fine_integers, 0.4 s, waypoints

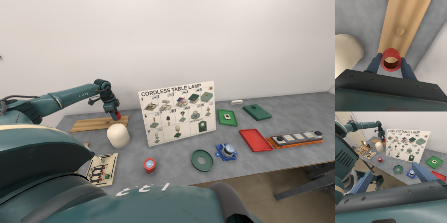R 288 -243 396, 28 84 -47, 96 -29 6, 110. L 435 537 69, 2 1 -100, 81 59 2, 51. Base. Head 24 42. Camera 106 34 556, 68 30 -67, 41 -91 0
28788,-24344,39555,-18188,-13973,-11406,11000,43477,53685,6945,14192,27892,256,5075,0,0,0,4191,7326

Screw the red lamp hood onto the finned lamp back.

28750,-24361,39540,-18187,-13973,-11408,11000,46306,51905,22078,13514,25994,4788,4585,-11,4,0,4186,7321
